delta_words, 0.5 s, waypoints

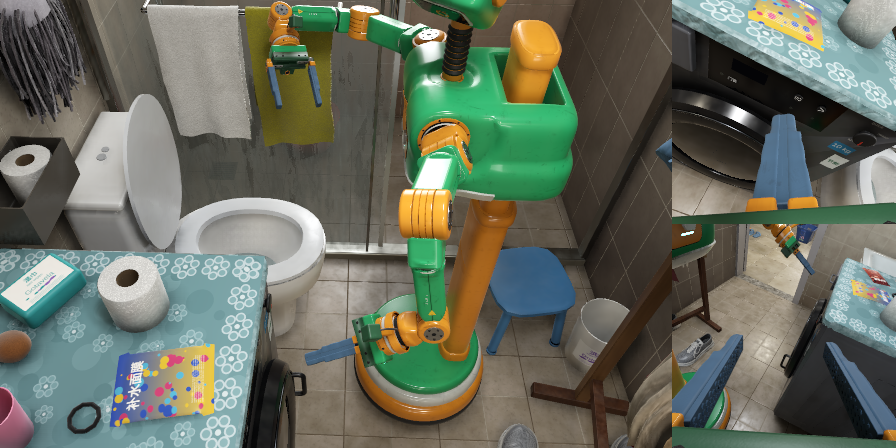R -83 742 1043, 21 41 -89, -94 -16 -30, 80. L -40 892 493, -86 50 -1, -27 -44 86, 0. Camera 1751, 0 74 67, 100 0 0

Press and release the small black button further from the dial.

R right 0 tipaway 0 L left 40 down 54 away 20 ccw 1 tipright 1
